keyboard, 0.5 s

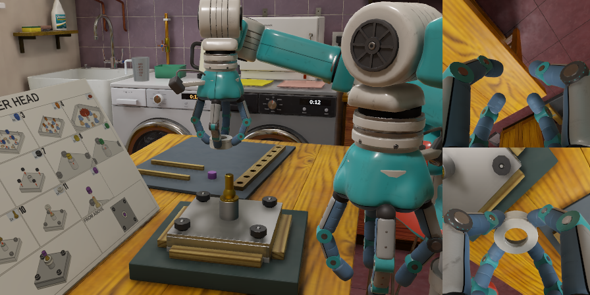R -3 218 833, -1 100 1, 23 0 97, 34, tips 0 -24 122, 23 0 122, 0 24 122, -24 0 122. L 145 238 403, -1 100 0, 98 1 -20, 38, tips 0 26 123, 26 0 123, 0 -26 123, -26 0 123. Base. Camera 383, 0 27 96, 100 1 0

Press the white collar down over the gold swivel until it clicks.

R> d12 r7 s100 x15
